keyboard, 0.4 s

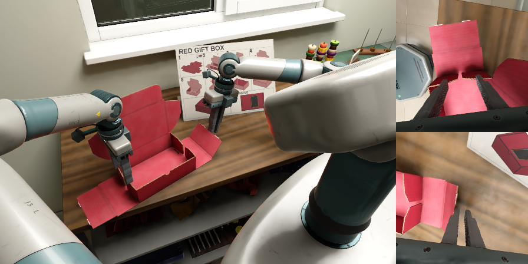R 55 695 789, -18 97 -14, 77 23 60, 13. L -238 670 561, -1 100 1, -62 -1 79, 67. Base. Camera 751, 0 67 74, 100 0 0

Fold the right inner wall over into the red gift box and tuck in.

R> a14 f25 s11 i2 l2
